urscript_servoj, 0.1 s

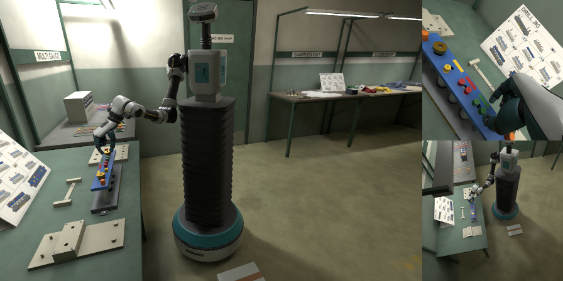R joints 30 -2 84 -21 -80 28, 585 -272 149, 3 -1 -100, 86 -50 3, 12, tips 15 28 124, 15 66 126, 6 44 72, -10 40 64, -22 39 58. Torso joints 459. Base. Camera 1258 470 555, -87 -31 -38, -33 94 0
servoj([0.5171, -0.0329, 1.4742, -0.3592, -1.3946, 0.4889])
rq_move(223)
set_thumb([0.015, 0.028, 0.124])
set_index([0.015, 0.066, 0.126])
set_middle([0.006, 0.044, 0.072])
set_ring([-0.010, 0.040, 0.064])
set_little([-0.022, 0.039, 0.058])
set_torso([0.459])
set_base([0.000, 0.000, 0.0000])

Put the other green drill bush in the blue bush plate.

servoj([0.5823, -0.0265, 1.5201, -0.3380, -1.5139, 0.4529])
rq_move(222)
set_index([0.015, 0.065, 0.126])
set_middle([0.006, 0.044, 0.073])
set_ring([-0.010, 0.040, 0.066])
set_little([-0.022, 0.039, 0.060])
set_base([0.000, 0.000, 0.0001])
